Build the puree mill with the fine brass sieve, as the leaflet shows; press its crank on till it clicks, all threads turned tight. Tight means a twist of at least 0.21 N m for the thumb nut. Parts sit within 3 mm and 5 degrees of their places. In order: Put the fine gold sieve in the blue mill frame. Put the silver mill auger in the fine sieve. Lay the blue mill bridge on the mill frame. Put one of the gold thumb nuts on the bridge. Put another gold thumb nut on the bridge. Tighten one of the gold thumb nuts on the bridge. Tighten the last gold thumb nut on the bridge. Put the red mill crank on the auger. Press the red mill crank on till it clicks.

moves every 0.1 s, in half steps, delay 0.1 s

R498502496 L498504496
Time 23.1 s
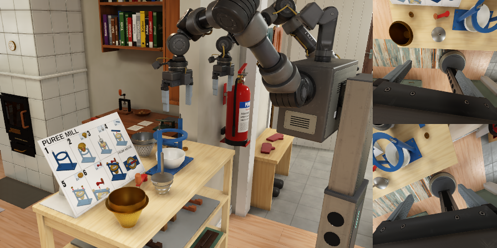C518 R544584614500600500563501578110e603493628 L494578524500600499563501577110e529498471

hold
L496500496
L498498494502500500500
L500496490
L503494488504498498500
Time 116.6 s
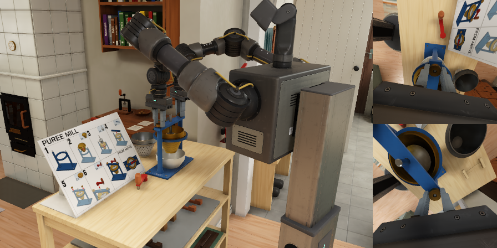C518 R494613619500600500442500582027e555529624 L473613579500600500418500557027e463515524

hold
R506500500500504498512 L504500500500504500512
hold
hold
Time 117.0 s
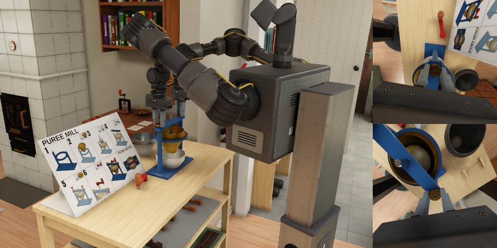C518 R495613619500600500443500582028e555529624 L473613579500600500419500558035e463515524

hold
R502502500500500500500 L500502500
hold
hold
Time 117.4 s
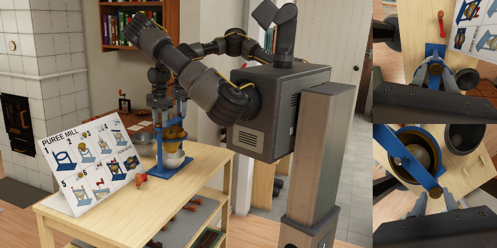C518 R495613619500600500444500583039e556529624 L473613579500600500419500559039e463515524

hold
hold
hold
R500502500
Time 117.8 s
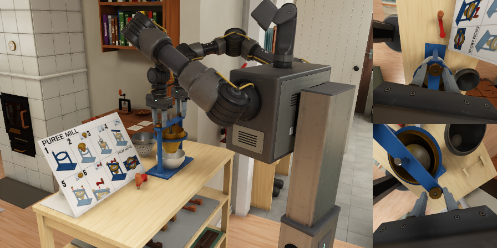C518 R495613619500600500444500583039e556529624 L473613579500600500419500559039e463515524

R498504500
L498504500
hold
hold
hold
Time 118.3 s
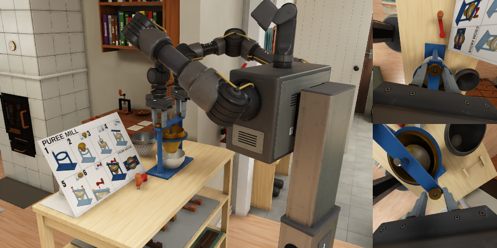C518 R495613619500600500444500583039e555529624 L473613579500600500419500559039e463515524

R504480500 L500476496
R512456505e518458495 L494454490502506500500
R535442518e544436508 L478460461502522500500e487472447
R565446529500500500505e567438529 L463494430500540500507e457500430
R586462540e586452552 L454542418500546500500e435540431
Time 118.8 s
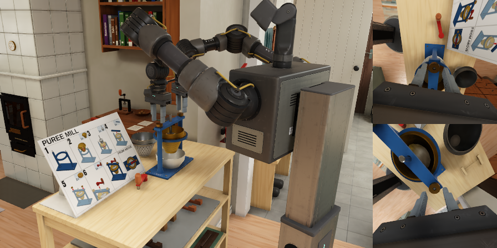C518 R499605621500600500444500583039e562520626 L470607574500600500424500565039e460512516

R594476547e593466559 L454576424500544500500e435560443
R598486551 L457596434500540500500e436578451
R598486551 L461598438498536500500e444578455
R602484549 L463598436500536502500e446586451
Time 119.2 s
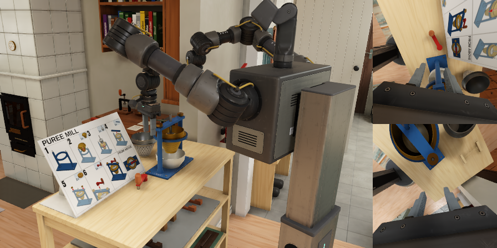C518 R516600630500600500444500583044e579515637 L462621561500600501446500584046e448525505

R602482547 L463596434500536502500e456578454
R600484547 L467592440500534500500e464570454
R596486547 L469586448500530500500e470570458
R580490540 L480572467500520500500e478560469
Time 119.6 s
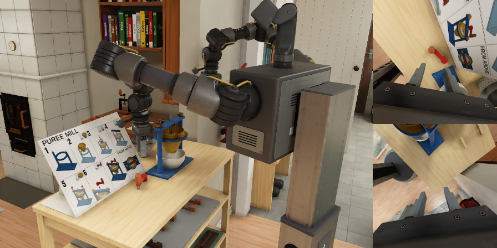C518 R535597639499600500444499583044e598513644 L455638549500600500466500594046e440540497

R563492531 L489554481
R535496518 L496532494500504502500
R516500507 L498516498
hold
